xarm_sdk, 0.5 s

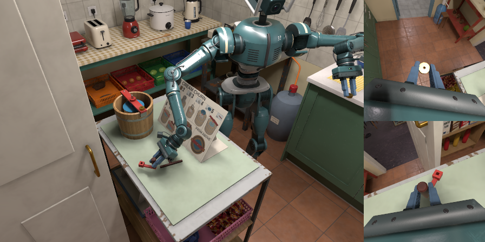R 491 -636 900, 22 -74 -64, -96 -28 -1, 21. L 480 261 1192, 69 -1 -72, -2 -100 0, 25. Base. Camera 1305 -624 1835, -76 12 -64, 16 99 0
right.set_servo_cartesian([491.0, -635.9, 900.3, -179.5, -50.4, -73.8])
right.set_gripper_position(160)
left.set_servo_cartesian([480.4, 261.3, 1191.8, -180.0, -44.0, -1.2])
left.set_gripper_position(193)
base.move(0.0, 0.0, 0.0)

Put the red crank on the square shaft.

right.set_servo_cartesian([492.0, -559.4, 979.1, -179.8, -50.5, -57.9])
right.set_gripper_position(4)
left.set_servo_cartesian([480.2, 261.5, 1192.2, -180.0, -44.0, -1.2])
left.set_gripper_position(0)
base.move(0.0, 0.1, 0.0)
